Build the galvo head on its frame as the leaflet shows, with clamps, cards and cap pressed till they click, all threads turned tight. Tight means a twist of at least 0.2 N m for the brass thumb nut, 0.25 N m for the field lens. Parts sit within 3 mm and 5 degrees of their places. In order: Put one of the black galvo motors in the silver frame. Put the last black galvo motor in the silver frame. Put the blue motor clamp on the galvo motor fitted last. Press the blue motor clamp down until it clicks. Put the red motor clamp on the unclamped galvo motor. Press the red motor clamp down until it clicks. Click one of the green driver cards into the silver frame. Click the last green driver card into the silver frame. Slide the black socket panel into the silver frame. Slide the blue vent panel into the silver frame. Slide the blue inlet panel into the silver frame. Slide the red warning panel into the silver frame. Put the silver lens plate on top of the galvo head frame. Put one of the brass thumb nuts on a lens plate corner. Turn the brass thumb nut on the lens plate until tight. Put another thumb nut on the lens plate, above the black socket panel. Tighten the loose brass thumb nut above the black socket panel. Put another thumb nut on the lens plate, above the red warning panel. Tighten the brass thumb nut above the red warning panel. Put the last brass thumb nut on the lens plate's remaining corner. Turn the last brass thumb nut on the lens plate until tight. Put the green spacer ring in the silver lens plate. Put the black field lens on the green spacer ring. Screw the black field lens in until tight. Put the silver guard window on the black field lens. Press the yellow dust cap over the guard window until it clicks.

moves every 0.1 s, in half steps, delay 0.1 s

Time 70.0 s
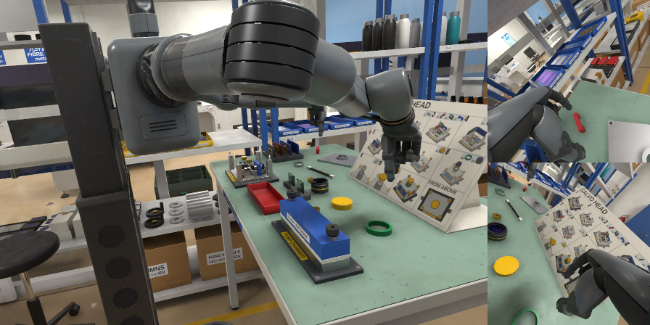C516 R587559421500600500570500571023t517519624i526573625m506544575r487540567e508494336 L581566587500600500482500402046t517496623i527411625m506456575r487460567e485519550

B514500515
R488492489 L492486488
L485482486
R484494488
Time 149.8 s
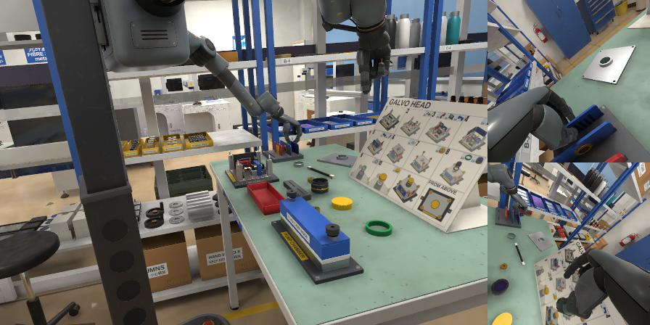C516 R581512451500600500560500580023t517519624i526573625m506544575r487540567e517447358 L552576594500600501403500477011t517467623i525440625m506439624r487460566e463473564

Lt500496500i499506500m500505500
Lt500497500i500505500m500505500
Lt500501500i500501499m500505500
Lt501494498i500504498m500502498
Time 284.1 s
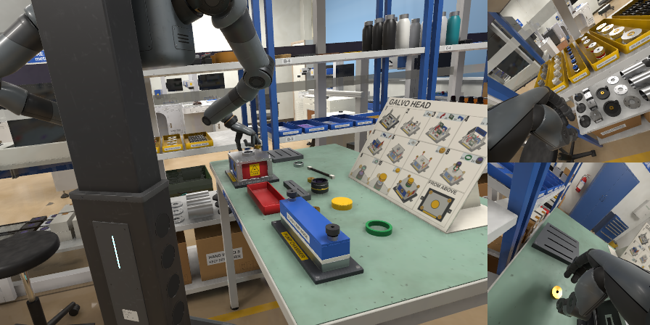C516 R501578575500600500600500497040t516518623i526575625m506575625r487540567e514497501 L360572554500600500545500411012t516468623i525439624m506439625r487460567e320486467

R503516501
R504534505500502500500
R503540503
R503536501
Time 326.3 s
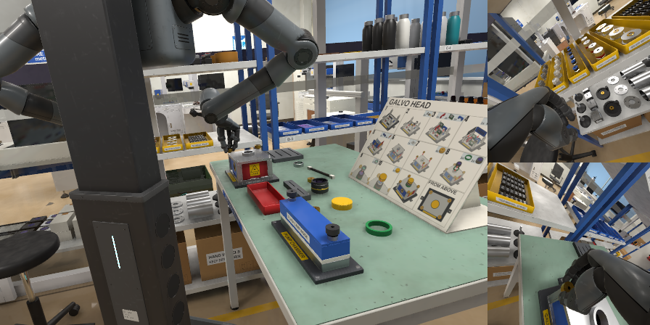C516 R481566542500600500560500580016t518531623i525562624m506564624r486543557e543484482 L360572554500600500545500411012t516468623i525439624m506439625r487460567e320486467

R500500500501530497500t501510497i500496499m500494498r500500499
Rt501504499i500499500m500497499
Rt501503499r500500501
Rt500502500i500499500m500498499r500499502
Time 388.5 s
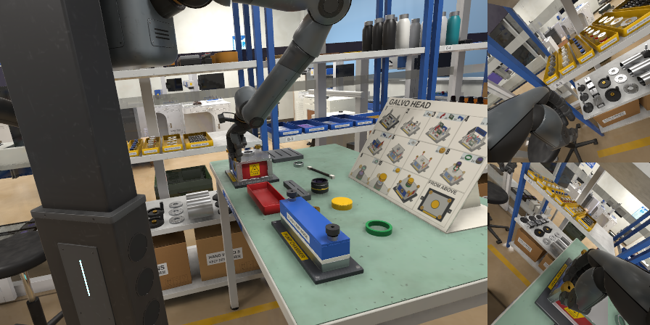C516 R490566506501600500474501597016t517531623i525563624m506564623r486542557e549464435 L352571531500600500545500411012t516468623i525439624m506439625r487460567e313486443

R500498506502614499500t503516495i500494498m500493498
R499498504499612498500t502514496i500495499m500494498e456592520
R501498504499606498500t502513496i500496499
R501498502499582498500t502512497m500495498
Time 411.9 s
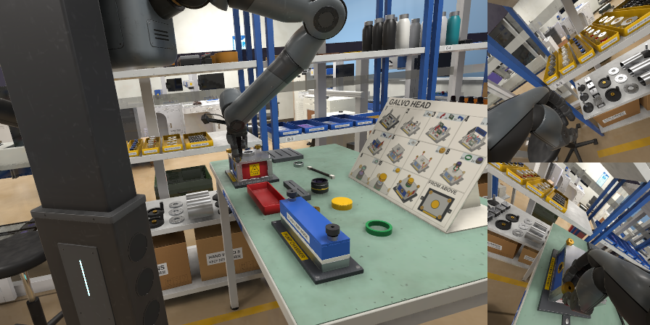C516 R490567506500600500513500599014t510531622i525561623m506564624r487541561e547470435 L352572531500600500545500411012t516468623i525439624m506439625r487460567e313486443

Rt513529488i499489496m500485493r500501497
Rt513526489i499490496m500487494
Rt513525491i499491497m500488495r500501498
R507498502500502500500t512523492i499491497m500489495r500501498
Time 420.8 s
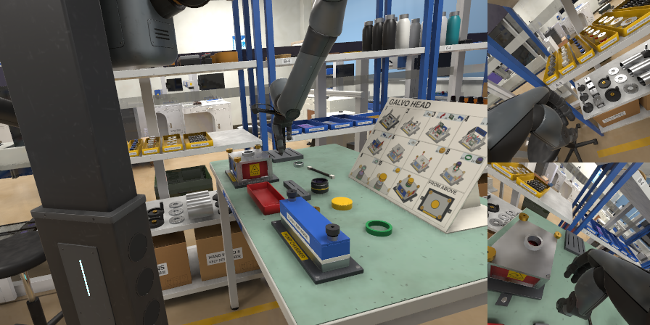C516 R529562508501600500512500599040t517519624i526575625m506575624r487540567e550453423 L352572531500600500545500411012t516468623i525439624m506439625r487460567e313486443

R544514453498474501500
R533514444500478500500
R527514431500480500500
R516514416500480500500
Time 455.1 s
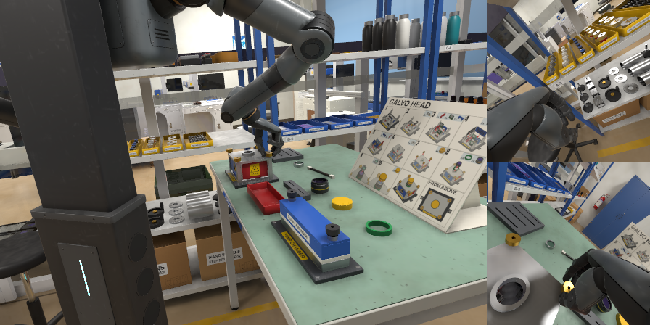C516 R519566513500600500595500532020t517529624i525565624m506566624r487542558e542481437 L352572531500600500545500411012t516468623i525439624m506439625r487460567e313486443

R499500498500400500500t500498500
R499500496501386502500r500499502
R501500496501384502500t500499500i500501500r500498504e520428471
R501500496501382502500
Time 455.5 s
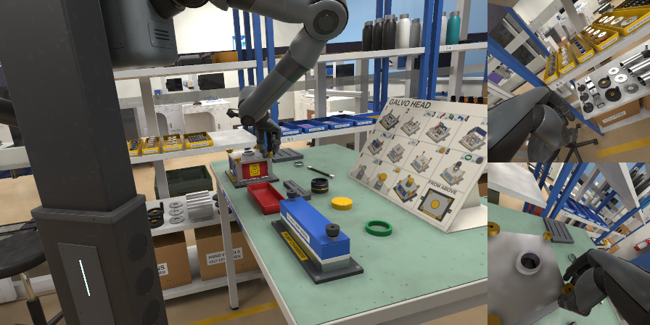C516 R518566513501600499551500586025t517526624i525567624m506568625r487542559e548468430 L352572531500600500545500411012t516468623i525439624m506439625r487460567e313486443

R501500497501382502500r500499505
R501500497501382502500
R501498497501382502500r500500503
R501498497500382500500e501490563
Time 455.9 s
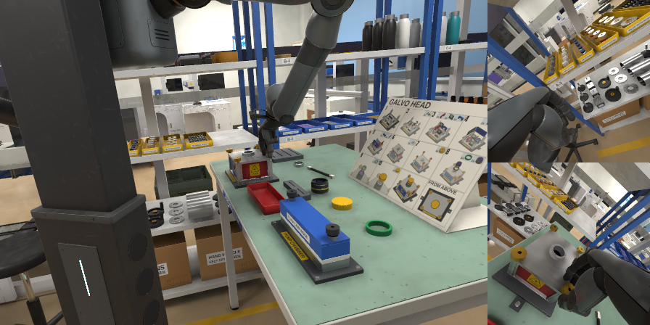C516 R518566513502600501468500595026t517525624i525568624m506568625r487540564e550458430 L352572531500600500545500411012t516468623i525439624m506439625r487460567e313486443

R504500499498382501500i500501500r500500501
R506500498498382501500
R504500501498384501500
R503500501498382501500m500501500
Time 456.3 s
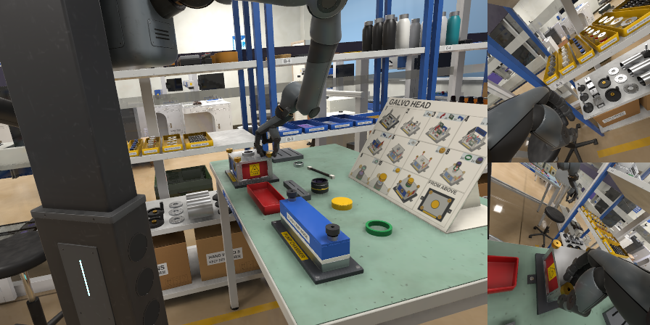C516 R518566512501600502407500536027t517525624i525569624m506568625r487540566e550458444 L352572531500600500545500411012t516468623i525439624m506439625r487460567e313486443

R503498501497382499500r500500501
R503498501497384499500
R501500504497388499500e460502588
R501500504497414499500
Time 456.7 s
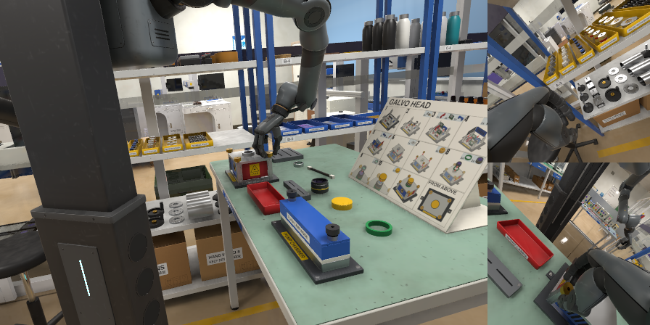C516 R519566512500600502412501452027t517525624i526569624m506569625r487540567e544462462 L352572531500600500545500411012t516468623i525439624m506439625r487460567e313486443

R501498504500440500500
R500500500500470500500
hold
R500500500
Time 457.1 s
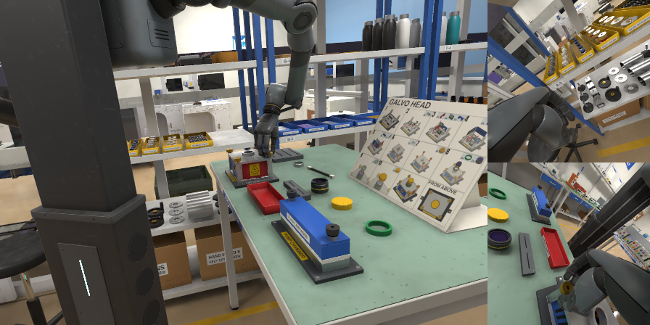C516 R519566513500600502443501418027t517525624i526569624m506569625r487540567e539461471 L352572531500600500545500411012t516468623i525439624m506439625r487460567e313486443

hold
Rt500503500i500498500m500497500
R498500501500502500500t500505500i500496500m500495500
R500500500500504500500
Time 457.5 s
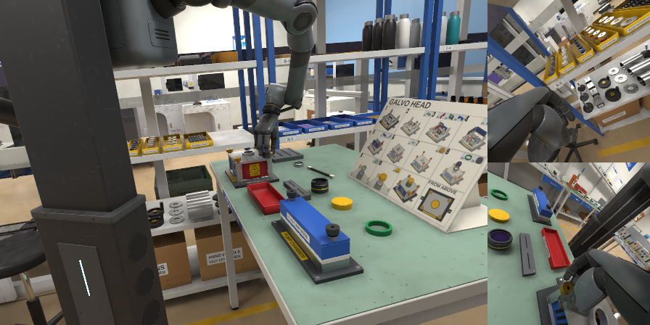C516 R519566513500600502443501418027t517525624i525569624m506568625r487540567e539461471 L352572531500600500545500411012t516468623i525439624m506439625r487460567e313486443

R500500500500506500500t500505499i500499500m500498499
R499500498500510500500t501517495i500494498m500494497r500500497
R499500498500522500500t502521493i499492497m500493496
R499500496500540500500t502521493i499491497m500493497r500500497
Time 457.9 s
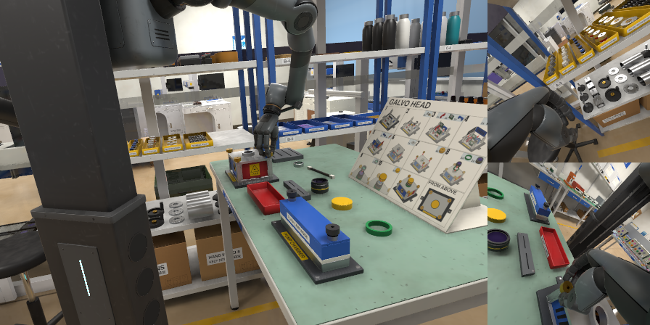C516 R519566513500600502441501420020t517528624i525566624m506564624r487540567e539461471 L352572531500600500545500411012t516468623i525439624m506439625r487460567e313486443

R497498497500568500500m500493497r500500497
R494498495500594500500t504523492i499489497m500491497r500500497
R494498495500608500500r500500497
R495498497501612502500t504523492r500500497
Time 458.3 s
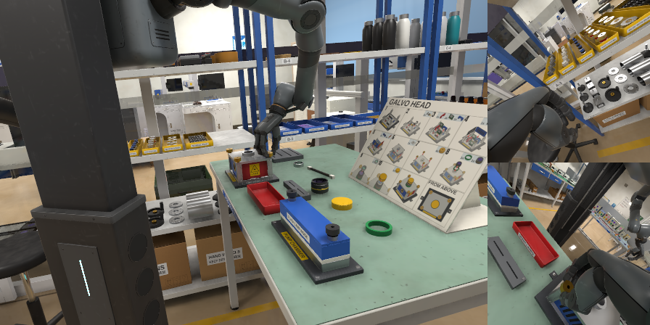C516 R519566513501600501410502456016t516530623i525564624m506562623r487541562e544461462 L352572531500600500545500411012t516468623i525439624m506439625r487460567e313486443

R493500498501612502500t504521493i499492498m500493498
R493498498501612502500t504517494i499493498m500495498r500501497
R494498500500614500500t503514496i500495499m500497499
R494500500502612499500t503511497i500496499m500498499
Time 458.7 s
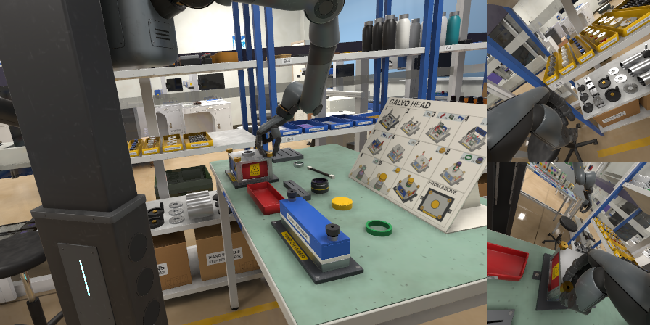C516 R519566513501600501407501536016t516530623i525564624m506562623r487541559e549459444 L353572531500600500545500411012t516468623i525439624m506439625r487460567e313486443

R494498500502612499500t503510498i500497500m500499500r500501499
R494498502503612501500t503509498
R494500502500612500500i500497499r500501499
R495500504500612500500t502508498i500498499m500499500
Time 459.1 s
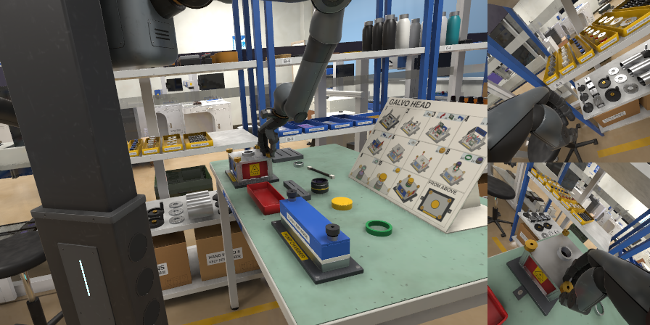C516 R519566513502600500454501589018t516529623i525564624m506563624r487542557e550457431 L352571531500600500545500411012t516468623i525439624m506439625r487460567e313486443

R495500504500614500500t502506499i500499499m500501500
R495498504502614499500t502505499r500500501
R497500505501612497500t503508498i500498499m500499499
R497500505499610498500t503511497i500496499m500496499e474576537
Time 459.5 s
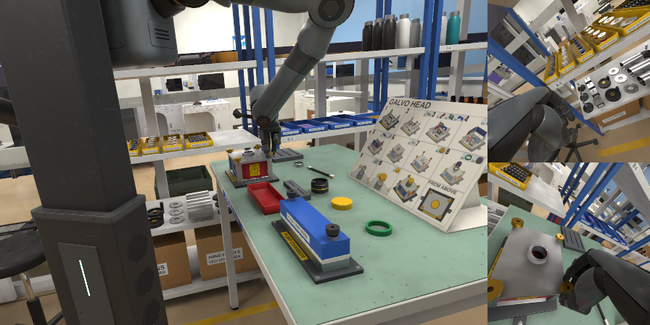C516 R519566513500600500544500590019t516529624i525565624m506564624r486543557e548466429 L352571531500600500545500411012t516468623i525439624m506439625r487460567e313486443

R499498504499610498500t503515496i500495499m500495498
R499498504499606498500t503518494i499492498m500493497r500500499
R499498504499582498500t503519494m500493497
R499498504499554498500e477534528
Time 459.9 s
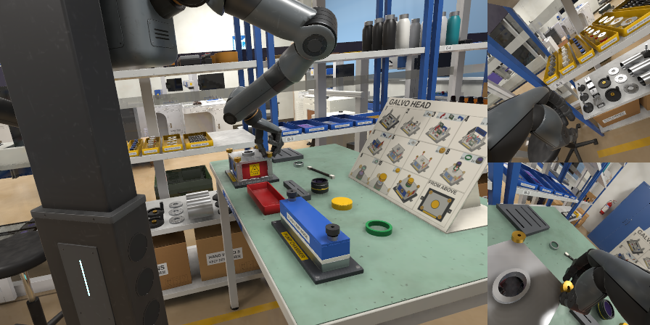C516 R519566513500600500595500531017t516530623i525564624m506563624r486543557e542482436 L352572531500600500545500411012t516468623i525439624m506439625r487460567e313486443

R499498503499528498500t504517495
R499498503500510500500t504516495
hold
Rt503514496i499493498m500493498
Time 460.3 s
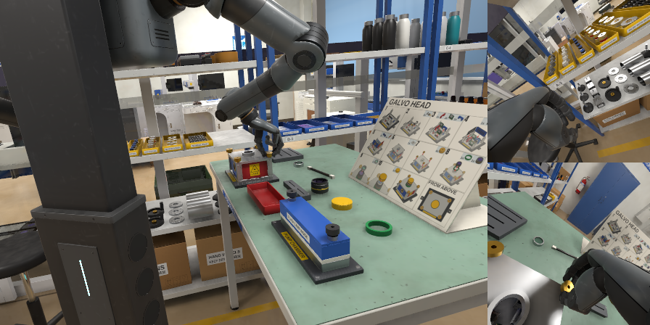C516 R519566513500600499600500507016t517531623i525565624m506563624r486543556e539487440 L352572531500600500545500411012t516468623i525439624m506439625r487460567e313486443

Rt502511497i500495499m500495499
R499498504500498500500t500504499i500498499m500498499
R499498504500492500500t500499500i500501500m500501500
R499498503500476500500t500499500i500501500
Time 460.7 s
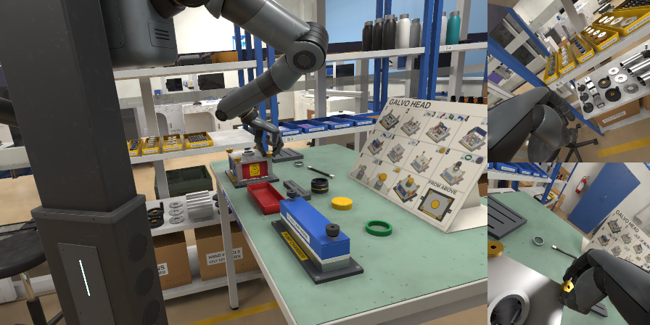C516 R519566513500600499600500507017t517530623i525565624m506563624r486543556e539487440 L352572531500600500545500411012t516468623i525439624m506439625r487460567e313486443

R499498503502458499500t500498500i500502500m500502500
R499500503502428499500i500502500
R498500501500402500500i500501500m500501499e537430463
R499500496500390500500
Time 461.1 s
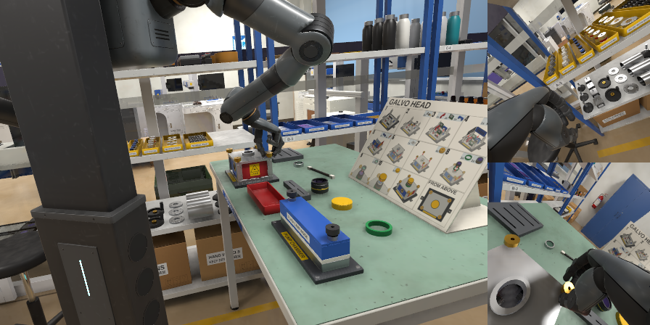C516 R518566514501600500592499538022t517528623i525567624m506566624r486543556e542481436 L352572531500600500545500411012t516468623i525439624m506439625r487460567e313486443

R499500496501386502500i500499500
R501500496501384502500
R501500497500384500500e517434486
R501500497500384500500
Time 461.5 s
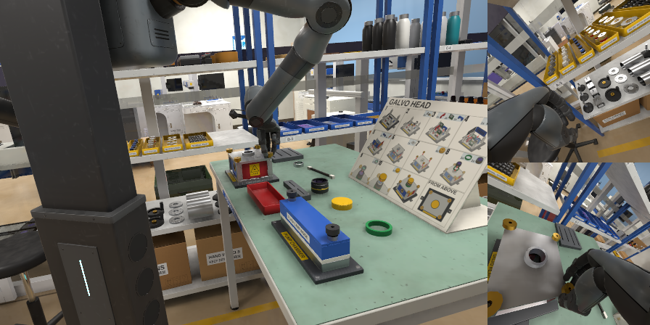C516 R518566513501600500534500594023t517527623i525567624m506567623r486543556e549466428 L352572531500600500545500411012t516468623i525439624m506439625r487460567e313486443

R501500497499384503500
R504500499499384503500
R504498501501386502500t500501499
R504498501501384502500
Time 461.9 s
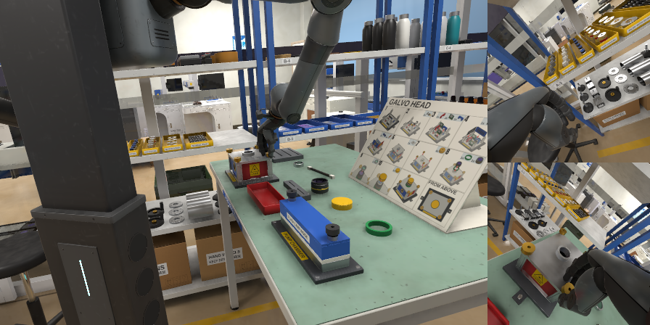C516 R518566512502600501452500588023t517527623i525566624m506567623r486543556e550457432 L352572531500600500545500411012t516468623i525439624m506439625r487460567e313486443

R504500501498384501500
R503500501498384501500
R503500503498384501500
R501498504497384499500
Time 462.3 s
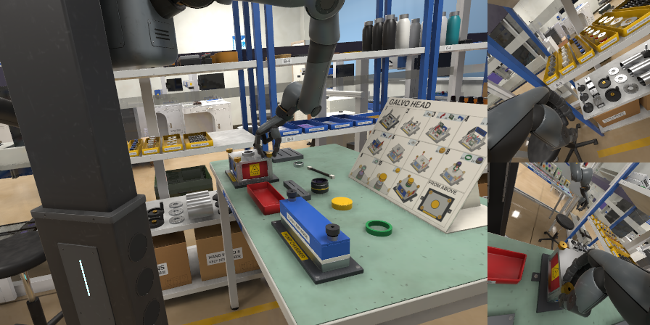C516 R519566512501600502402500521023t518527623i525566624m506567623r486543556e549458448 L352571531500600500545500411012t516468623i525439624m506439625r487460567e313486443

R501498504499386498500t499502500
R499498504500384500500
R499498504497390499500
R499498504497416499500
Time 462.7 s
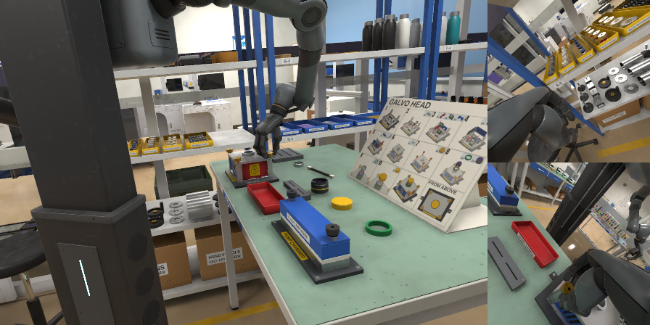C516 R519566512500600502420501440023t517527623i525566624m506567623r486543556e542461465 L352572531500600500545500411012t516468623i525439624m506439625r487460567e313486443

R499500503497442499500
R499500503500470500500
hold
hold
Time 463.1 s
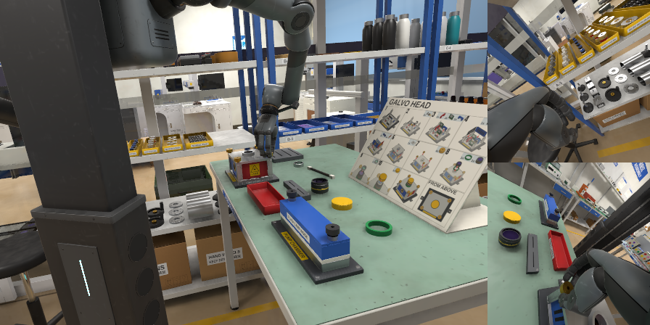C516 R519566513500600501455501411023t517527623i525566624m506567623r486543556e537461474 L352572531500600500545500411012t516468623i525439624m506439625r487460567e313486443

R498500501499502498500t500499500i500499500m500499501r500498510
R498500501499506498500t500504500
R498500501500508500500t502521494i499491498m500492497r500499506
R499500498500510500500t505538483i499482494m500483492r500500499
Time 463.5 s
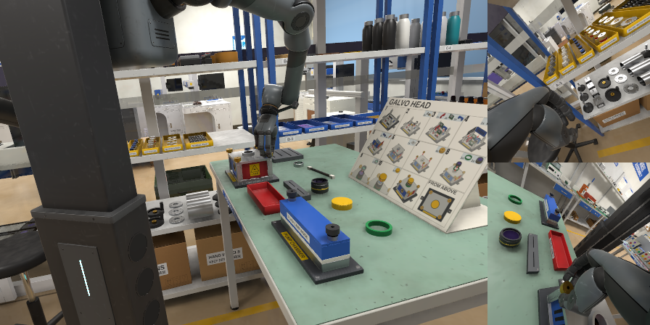C516 R519566513501600501454501411022t517527623i525566624m506566624r487540564e537461474 L352572531500600500545500411012t516468623i525439624m506439625r487460567e313486443

R499500496500522500500t505539480i498481492m500483491
R499500496500540500500t505536482i498481493m500485493r500500497
R496498495501568502500t505532486i499483494m500487495r500500497
R494498495501594502500t505528488i499486496m500489496
